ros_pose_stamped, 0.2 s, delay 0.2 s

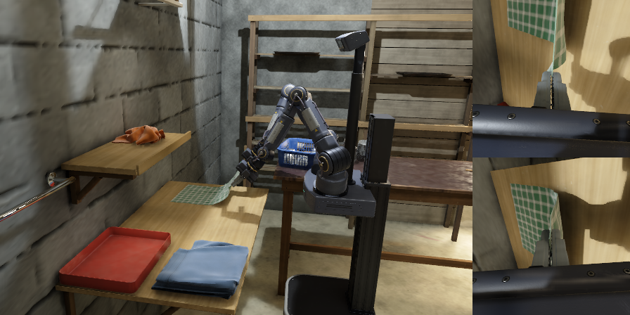R 536 -161 136, 69 0 -73, -73 0 -69, 2. L 526 88 138, 68 -1 -73, -73 1 -68, 2. Base. Camera 242 1821 770, 15 -95 -27, -99 -16 2
right_pose: {position: {x: 0.5360, y: -0.1610, z: 0.1360}, orientation: {x: -0.657, y: 0.658, z: -0.260, w: 0.261}}
right_gripper: {position: 0.0019}
left_pose: {position: {x: 0.5258, y: 0.0878, z: 0.1384}, orientation: {x: -0.654, y: 0.662, z: -0.260, w: 0.260}}
left_gripper: {position: 0.0018}
base: {forward: 0.0000, left: 0.0000, turn_left: 0.000}

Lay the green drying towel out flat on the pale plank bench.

right_pose: {position: {x: 0.4932, y: -0.1618, z: 0.0964}, orientation: {x: -0.668, y: 0.671, z: -0.229, w: 0.225}}
right_gripper: {position: 0.0000}
left_pose: {position: {x: 0.4803, y: 0.0886, z: 0.0959}, orientation: {x: -0.669, y: 0.671, z: -0.228, w: 0.225}}
left_gripper: {position: 0.0000}
base: {forward: 0.0000, left: -0.0001, turn_left: 0.000}
